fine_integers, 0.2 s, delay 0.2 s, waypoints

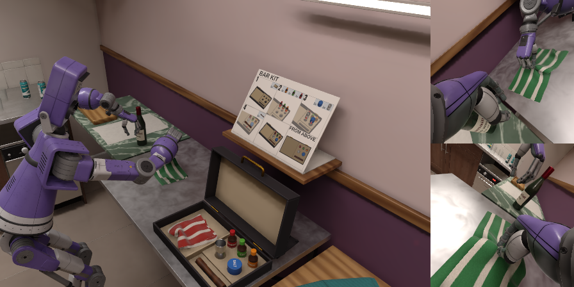R 587 30 43, 0 0 -100, 0 100 0, 0, tips 16 42 121, 20 56 125, 4 55 124, -13 53 122. L 514 241 150, 0 0 -100, -91 42 0, 24, tips 15 -27 124, 21 -66 125, 4 -66 125, -13 -67 122. Base. Camera -170 -1491 1077, 51 71 -48, 81 -59 0
58709,2962,4298,75,-31405,-61,0,1553,4225,12140,2050,5576,12468,414,5536,12401,-1282,5273,12188,51406,24065,15011,-16913,26469,-21,2443,1533,-2678,12404,2117,-6614,12540,396,-6628,12512,-1272,-6653,12181,0,0,0

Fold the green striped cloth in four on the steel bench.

58688,2977,5836,-55,-31331,128,0,1689,5462,11623,2035,4601,12096,456,5262,12267,-1283,5116,12191,51424,24062,14992,-17051,26407,153,2581,1537,-2643,12435,2122,-6650,12540,395,-6660,12538,-1260,-6622,12179,19,0,1
